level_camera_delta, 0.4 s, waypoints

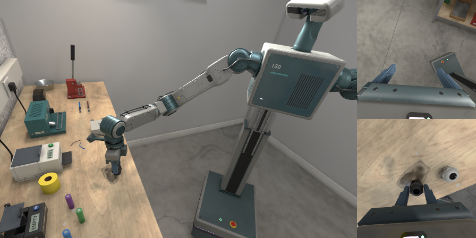R -193 606 529, 0 100 0, -8 0 100, 38. L 798 379 336, -15 96 -21, -66 6 75, 110. Camera 644, 6 53 84, 99 -12 0

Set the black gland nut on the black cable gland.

R500506500500615500486 L499500499
